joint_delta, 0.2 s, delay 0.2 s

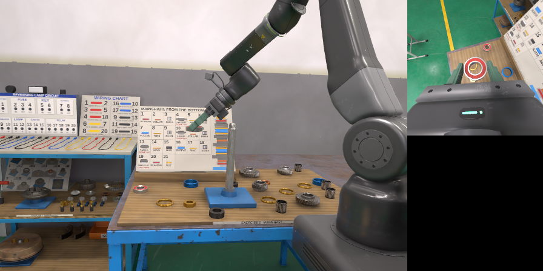R joints -29 31 87 54 42 95, 508 341 281, 15 70 -70, 98 -20 0, 54. Torso joints 484. Base. Camera -460 409 403, 98 -10 -16, -10 -99 3

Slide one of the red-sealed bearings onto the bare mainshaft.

R603445505473589489489 B500500500
